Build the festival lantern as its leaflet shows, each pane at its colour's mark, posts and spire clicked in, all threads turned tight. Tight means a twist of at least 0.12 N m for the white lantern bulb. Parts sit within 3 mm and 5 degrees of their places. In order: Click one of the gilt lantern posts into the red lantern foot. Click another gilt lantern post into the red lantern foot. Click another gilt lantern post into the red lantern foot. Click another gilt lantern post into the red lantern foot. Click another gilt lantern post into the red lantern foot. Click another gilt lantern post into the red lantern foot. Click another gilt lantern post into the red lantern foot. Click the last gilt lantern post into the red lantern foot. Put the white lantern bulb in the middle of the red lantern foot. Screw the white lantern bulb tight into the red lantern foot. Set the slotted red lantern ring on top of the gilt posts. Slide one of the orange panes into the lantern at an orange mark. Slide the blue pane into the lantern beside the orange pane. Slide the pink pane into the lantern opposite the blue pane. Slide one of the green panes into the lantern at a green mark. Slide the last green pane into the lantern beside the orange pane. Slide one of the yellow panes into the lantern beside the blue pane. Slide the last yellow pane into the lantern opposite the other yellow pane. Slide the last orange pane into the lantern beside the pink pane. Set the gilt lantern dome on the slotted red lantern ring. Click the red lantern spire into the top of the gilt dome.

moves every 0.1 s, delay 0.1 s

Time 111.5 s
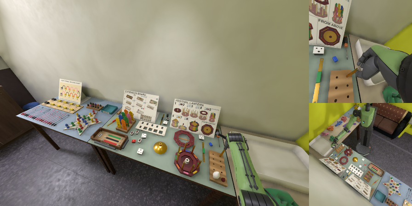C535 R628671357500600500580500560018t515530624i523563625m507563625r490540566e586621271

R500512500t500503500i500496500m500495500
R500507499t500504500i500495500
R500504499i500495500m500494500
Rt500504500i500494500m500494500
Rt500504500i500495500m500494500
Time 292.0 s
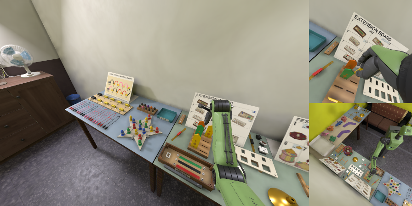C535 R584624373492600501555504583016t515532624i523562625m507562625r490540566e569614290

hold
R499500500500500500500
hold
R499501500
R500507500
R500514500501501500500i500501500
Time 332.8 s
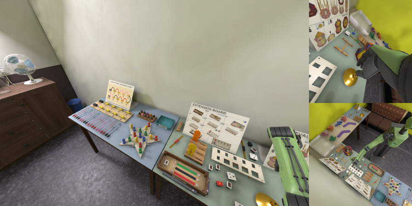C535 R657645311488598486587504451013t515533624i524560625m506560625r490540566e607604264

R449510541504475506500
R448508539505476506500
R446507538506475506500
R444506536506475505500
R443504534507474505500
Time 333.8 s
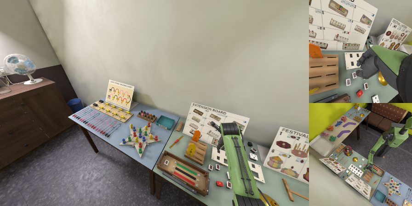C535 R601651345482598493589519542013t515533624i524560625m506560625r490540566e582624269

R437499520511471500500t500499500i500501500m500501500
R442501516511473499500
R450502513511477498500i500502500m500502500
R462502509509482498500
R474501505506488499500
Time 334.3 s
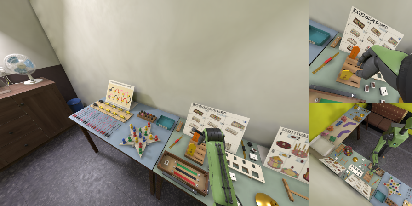C535 R573651354485599504559506581015t515532624i524562625m506562625r490540566e565633266

R486501502
R495501501501498500500
hold
R499500500
R499501500
R500507500
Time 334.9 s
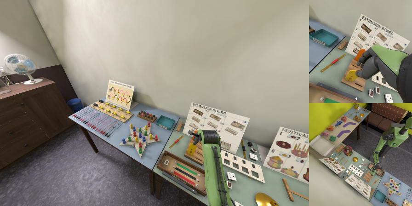C535 R568651355485599507552502585016t515532624i524562625m506562625r490540566e560635264

R501514501500501501500t500501500
R501519500t500505499i500498500m500498500r500500499
R500520500t500501500r500500501
R499517500t500503499r501500500
R500512500t500501500i500498500m500497500r500500501
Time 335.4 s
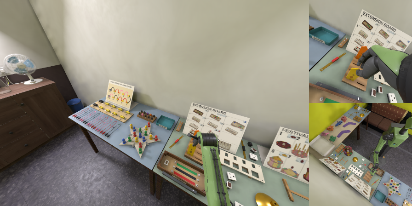C535 R568658355484598507553502585012t515535624i524561625m506561625r490540565e560636262

R500507500t500503500i500496500m500496500
Rt500502501i500496500m500495500
R500501500500500500500t500502501i500495500m500495500
Rt500503500i500495500m500495500
Rt500505500i500495500m500495500
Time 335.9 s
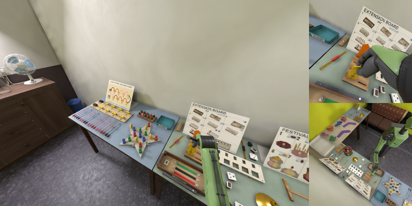C535 R568661355484598507553503585004t515537624i524556625m506556625r490540566e559636261

Rt500502500i500499500m500499500
Rt500508497i499498498m500498498r500500499
Rt501514494i499496497m500495496r500500497
Rt501516493i498493497m499493496
Rt501514495r500500497
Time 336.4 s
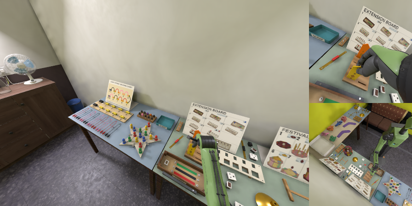C535 R568661355484598507553503585000t515539624i524554625m507554625r490540565e559636261

Rr500500497
R499500500
Rt502514495r500500497
hold
Rr500501497
hold
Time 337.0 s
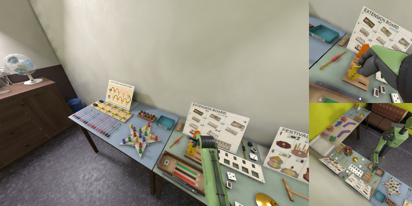C535 R568662355484598507553503585000t515539624i523554625m506554625r490540560e559636261

R500496501
R500488501r500501498
R500478501
R499470499501500499500
R499461498502500499500r500501499
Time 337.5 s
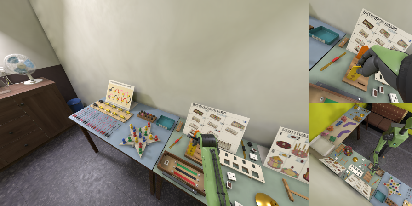C535 R568657356484598507553503585000t515539624i523554625m506554625r490542557e560636262

R498451497
R499444499501501499500
R499442500500501500500
R499446500
R499453500
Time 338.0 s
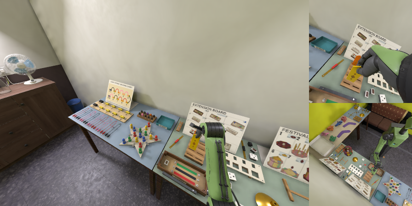C535 R568632355486598510554500584000t515539624i523554625m506553625r490543556e562631271

R500463500500500500500
R500474500
R500485500
hold
hold
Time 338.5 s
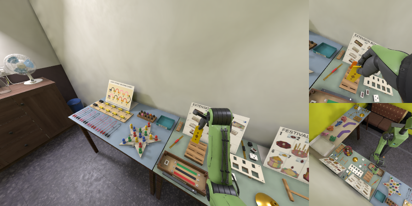C535 R568615355486599510554499584000t515539624i523554625m506553625r490543556e563624282

hold
hold
hold
B500500491
B500500476
R501499499500501500500 B500500457
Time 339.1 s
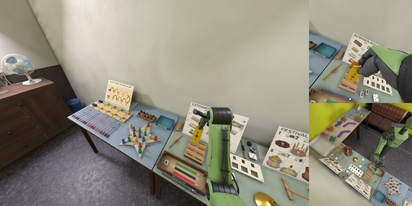C535 R568615355486599510554500584000t515539624i523554625m506553625r490543556e563624282

B500500443
B500500433
R500500499 B500500429
B500500431
B500500438
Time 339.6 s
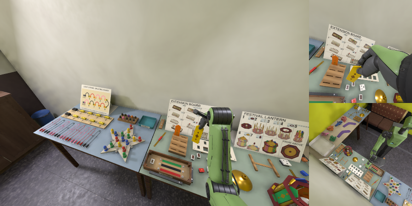C535 R568615355486598510555500584000t515539624i523554625m506553625r490543556e561624283

B500500449
B500500465
B500500482
R499500501
R498500501
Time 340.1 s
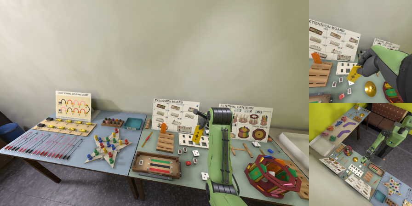C535 R568615355486598510555500584000t515539624i523554625m506553625r490543556e562624282

hold
R500499500
hold
hold
hold
R510500501499505500500
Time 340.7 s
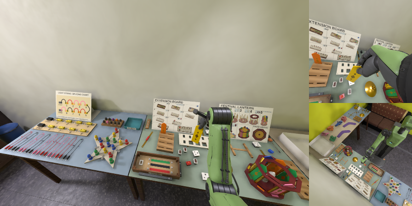C535 R567615355486598510555500584000t515539624i523554625m506553625r490543556e563624282

R524501501498510501500
R541500501498518501500
R553499501498523502500
R561496501498526502500
R564493499498526501500
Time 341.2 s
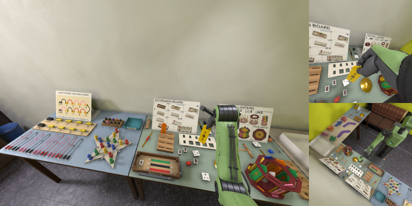C535 R582615356486598510572503569000t515539624i523554625m506553625r490543556e572620282

R564489496499525500500t501514495
R564487493499525500500
R563485490499524501500
R563485487500524501500
R561486483500524501500
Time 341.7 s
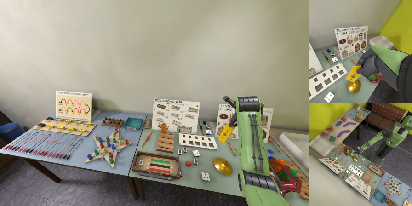C535 R614610354489598513595507531000t515539624i523554625m506553625r490543556e590607283

R560488479499524501500
R559492474498524502500
R557497470498524502500
R554503465498525501500
R551508462499525500500
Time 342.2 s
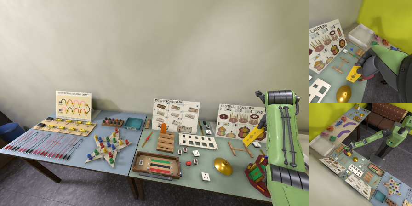C535 R645605344491598515599511488000t515539624i523554625m506553625r490543556e603595280

R547512459498525499500
R544515457498524498500
R541518454498524496500
R538518453498524494500
R535517452498523493500
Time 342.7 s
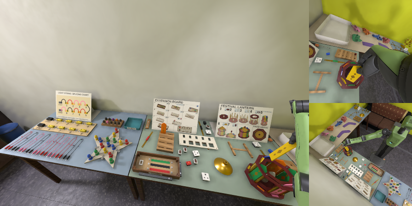C535 R670611323499599515585508447000t515539624i523554625m506553625r490543556e612590271

R532515454498521492500
R524518464498517493500
R515520475499512494500
R507520488499506497500
R502517495499503499500
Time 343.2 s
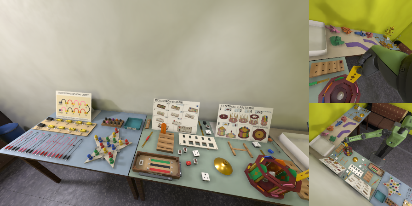C535 R685621304515598510563498422000t515539624i523554625m506553625r490543556e617590261

R499510499
hold
hold
R498502501500499499500
R498505502500499498500
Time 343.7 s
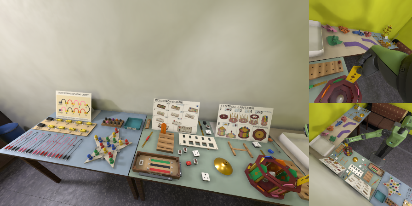C535 R686625302516598509561497421000t515539624i523554625m506553625r490543556e616592261

R498507501
R499507500
R500507499
R500508499
R500508500500499500500
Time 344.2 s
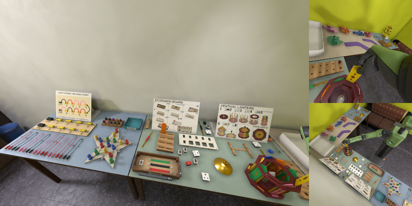C535 R686628302518598509561496421000t515539624i523554625m506553625r490543556e616594260

R499508501
R499505501500499500500
hold
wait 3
R500499499
R501499499
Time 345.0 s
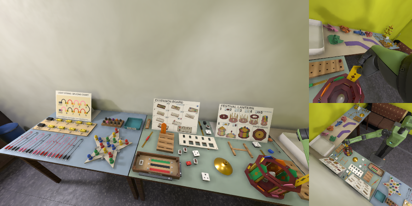C535 R685632302518598509562496422000t515539624i523554625m506553625r490543556e615595260

hold
R500499500
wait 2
R499501500
R500507500e500507500
R500516500e500516500
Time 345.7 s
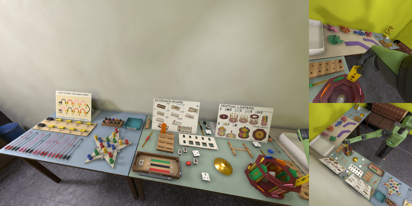C535 R686632302518598509562496422000t515539624i523554625m506553625r490543556e615595260

R500523500t500513495i499493497e500523500
R500527500e499525500
R499526500e499524500
R499524500e499523500
R500522500e500522500
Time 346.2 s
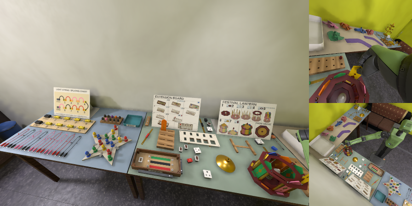C535 R686633302518598509562496422000t515539624i523553625m506553625r490543556e615594260

R500521500e500522500
R500521500e500522500
R500519500e500521500
R500515500e501519500
Re501512500
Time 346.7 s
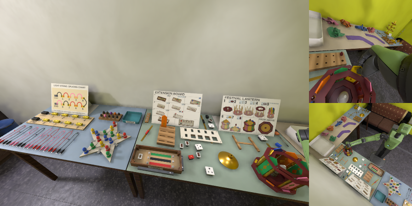C535 R686633302518598509562496422000t515539624i524553625m506553625r490543556e615594260

hold
hold
hold
R499501500
hold
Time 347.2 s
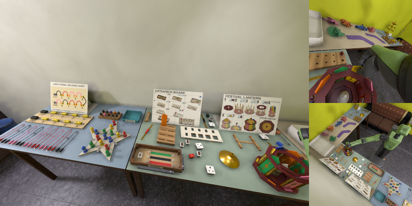C535 R686631302518598509562496422000t515539624i524553625m506553625r490543556e616595260

R499505500e500504500
R499510500e500510500
R500514500e500514500
R500511500e500511500
R500504500
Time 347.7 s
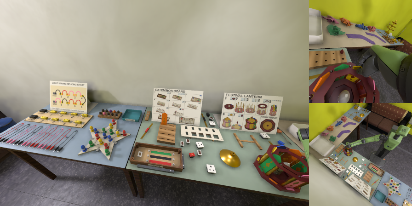C535 R686631302518598509562496422000t515539624i524553625m506553625r490543556e615594260

hold
hold
hold
Rt501507498i499496499m500496499
Rt500501500i500499500m500499500
Rt500499500i500501500m500501500
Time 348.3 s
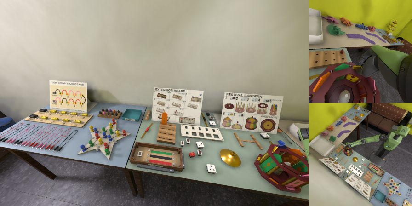C535 R686631302518598509562496422000t515539624i524554625m506554625r490543556e616595260

Rt500498500i500503500m500503500
Rt500497500i500504500m500504500
Rt500497500i500504500m500505501
Rm500505501
Rt499497500m500505501
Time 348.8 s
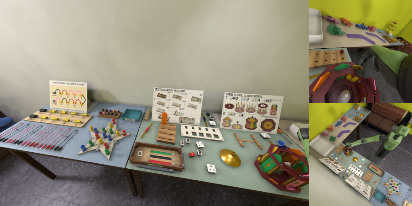C535 R686631302518598509562496422007t515535624i524558625m506556624r490543556e616595260

hold
hold
R500496500t500497500i500501500m500505501r500499504
R500486500t500496500i500502500m500506502r500498506
R498473505500497501500i500503500r500497507
R492462513500492503500t500499500m501500500r500499505
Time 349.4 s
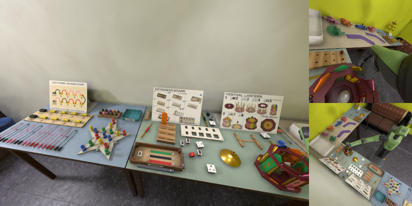C535 R686628302518598509562496422016t515531624i524560625m506563626r490541560e616594260

R482460524499485506500r500500504
R472467536498476509500
R464478546497470509500r500500502
R460489550497468508500
R458499550497468506500
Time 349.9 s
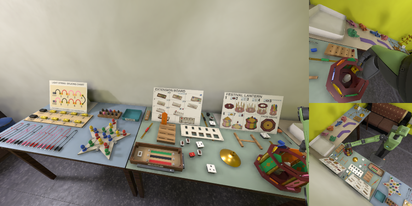C535 R672612319502600509587503450017t515531624i524562625m507563625r490540566e615590266

R457509549497469505500
R459517545498472504500
R464522538499478503500
R472522529500484502500
R480517520500489501500
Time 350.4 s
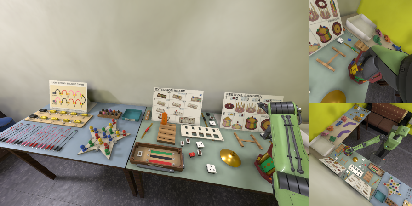C535 R652619340492600503600508495017t515531624i524562625m507563625r490540566e605597276

R489510512500494501500
R495505506
hold
hold
hold
B500500503
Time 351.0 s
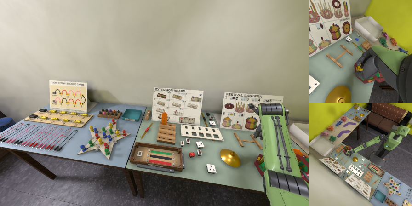C535 R648623344490600502600509503017t515531624i524562625m507563625r490540566e601600278

B500500513
B500500528
R498500501 B500500545
R497500501500499500500 B500500558
R498500501 B500500568
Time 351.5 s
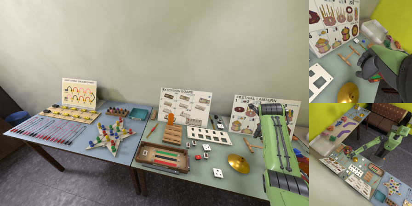C535 R647623345490599502599510503017t515531624i524562625m507563625r490540566e602600276

B500500573
R499499500 B500500576
B500500574
R499500500 B500500568
B500500559
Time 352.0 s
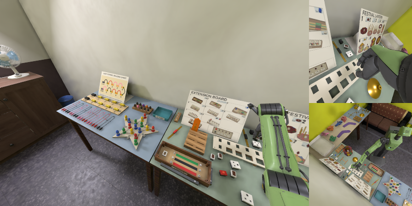C535 R647623345490600502599510504017t515531624i524562625m507563625r490540566e603600276

R501500499 B500500546
B500500532
B500500515
R502499499500501500500
hold
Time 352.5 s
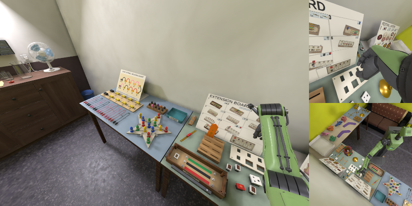C535 R647623344491600502600509503017t515531624i524562625m507563625r490540566e601600278

hold
hold
hold
R493499507500495500500
R484499514499488500500
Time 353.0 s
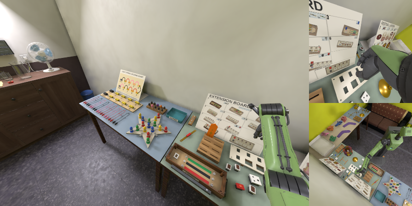C535 R648623344490600502600510503017t515531624i524562625m507563625r490540566e601600278

R471498524498480501500
R460497531498475500500
R452495536499471500500
R450495536500471499500
R449495535501471498500
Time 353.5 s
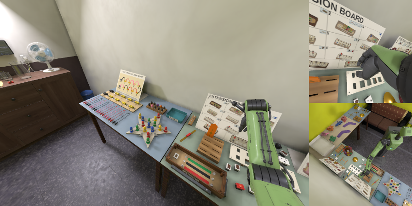C535 R630621358491600496590510542017t515531624i524562625m507563625r490540566e594602284

R449497534502472497500
R453500530503476497500
R460503525504481497500
R470504517503487498500
R480504511502492499500
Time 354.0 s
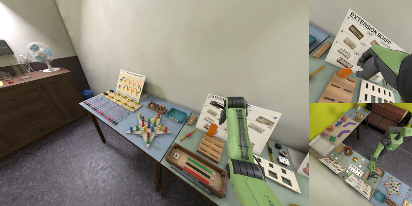C535 R607621372498600497566503575017t515531624i524562625m507563625r490540566e581606291

R490503506
hold
R499500501500500500500
hold
R499501500
R499507500
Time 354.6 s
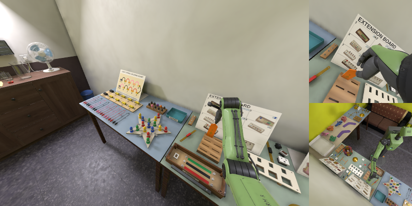C535 R603622375499600498562502579017t515531624i524562625m507563625r490540566e578607292

R499513500t500499500i500501500
R500518500t501504499i500499500m500498499
R500518500500500500500t500502500m500498500
R499516500t501503500m500498500
R499512500t500500501i500498501m500498501
